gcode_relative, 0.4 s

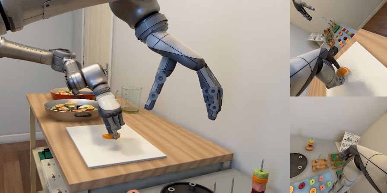R 502 -663 272, 0 0 -100, 71 -71 0, 104, tips 9 -10 133, 25 112 135, 7 113 135, -11 113 131. L 550 -225 67, 26 0 -97, -3 100 -1, 16, tips 15 -28 134, 17 -73 135, 7 -47 76, -10 -44 68. Base. Camera 187 -1065 385, 49 85 -19, 87 -49 7

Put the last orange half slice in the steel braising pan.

T1 G91 G1 X-0.3 Y0.4 Z0.4
T2 G91 G1 X10.6 Y78.1 Z32.8 A0.3 B0.3 C17.9 S1.2
T2 M100 (thumb) 0.1 -2.7 -0.1
T2 M100 (index) 0.1 2.9 -1.3
T2 M100 (middle) 0.1 0.0 -3.7
T2 M100 (ring) 0.0 -1.0 -3.4
